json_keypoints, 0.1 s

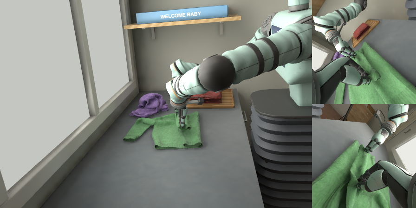R 489 -87 839, 0 0 -100, 13 99 0, 0, tips 12 30 105, 19 39 105, 6 40 106. L 455 64 843, 0 0 -100, -16 99 0, 0, tips 12 -34 105, 14 -46 106, 4 -44 106. Base. Camera 323 1092 1290, 21 -92 -32, -98 -19 -9
{"right": {"points": [488.9, -87.2, 959.3, 488.0, -97.1, 839.3, 490.5, -77.3, 839.3], "thumb": [12.4, 30.3, 105.3], "index": [18.8, 39.1, 104.5], "middle": [5.6, 39.6, 105.6]}, "left": {"points": [454.7, 63.8, 963.3, 453.6, 74.0, 843.3, 456.8, 54.3, 843.3], "thumb": [11.9, -34.3, 105.2], "index": [14.1, -46.1, 105.6], "middle": [4.3, -43.7, 106.1]}, "base": [0.0, 0.0, 0.000]}

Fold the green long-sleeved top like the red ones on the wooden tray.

{"right": {"points": [476.7, -88.4, 967.3, 476.1, -98.8, 847.3, 478.4, -78.9, 847.3], "thumb": [15.4, 54.3, 95.4], "index": [15.2, 25.4, 98.0], "middle": [4.1, 31.6, 100.8]}, "left": {"points": [444.0, 63.7, 969.8, 442.9, 74.0, 849.8, 445.8, 54.3, 849.7], "thumb": [15.0, -57.6, 94.6], "index": [16.0, -30.6, 99.0], "middle": [4.2, -35.1, 101.8]}, "base": [0.0, -0.3, 0.000]}
